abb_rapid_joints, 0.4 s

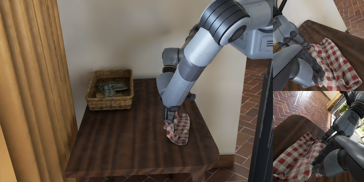R joints 17 52 -58 129 44 -51 -14, 376 -36 97, 8 0 -100, 17 99 1, 0, tips 16 39 125, 24 49 125, 6 50 126, -13 47 121. L joints 82 60 -128 108 -25 16 72, 393 86 88, 6 1 -100, 20 98 2, 0, tips 15 -41 123, 23 -47 124, 6 -52 126, -13 -47 121. Torso joints 724. Base. Camera 538 1063 648, -1 -92 -40, -100 3 -4
T_ROB_R: MoveAbsJ [16.6,51.9,-57.6,129.2,43.9,-51.3,-14.0], vmax, fine, tool0;
T_ROB_R: g_MoveTo 0.0;
T_ROB_R: Set_thumb [15.6,38.6,124.6];
T_ROB_R: Set_index [23.7,49.2,124.5];
T_ROB_R: Set_middle [5.6,50.0,126.0];
T_ROB_R: Set_ring [-12.6,47.5,121.2];
T_ROB_L: MoveAbsJ [82.5,59.9,-127.7,107.7,-24.9,16.1,71.9], vmax, fine, tool0;
T_ROB_L: g_MoveTo 0.0;
T_ROB_L: Set_thumb [14.7,-40.8,123.3];
T_ROB_L: Set_index [23.4,-46.8,123.6];
T_ROB_L: Set_middle [5.6,-51.6,125.5];
T_ROB_L: Set_ring [-12.6,-47.4,121.1];
Set_torso [723.6];
Set_base [0.0,0.0,0.0];

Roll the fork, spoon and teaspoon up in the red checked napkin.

T_ROB_R: MoveAbsJ [11.9,52.5,-58.5,133.2,35.6,-50.8,-10.9], vmax, fine, tool0;
T_ROB_R: Set_thumb [19.9,69.6,111.0];
T_ROB_R: Set_index [22.8,33.6,117.8];
T_ROB_R: Set_middle [5.6,39.7,120.6];
T_ROB_R: Set_ring [-13.0,47.3,121.2];
T_ROB_L: MoveAbsJ [82.8,62.1,-129.5,112.3,-27.4,11.6,71.6], vmax, fine, tool0;
T_ROB_L: Set_thumb [20.3,-67.2,111.0];
T_ROB_L: Set_index [22.7,-32.2,116.5];
T_ROB_L: Set_middle [5.6,-40.8,120.1];
T_ROB_L: Set_ring [-13.1,-48.0,121.1];
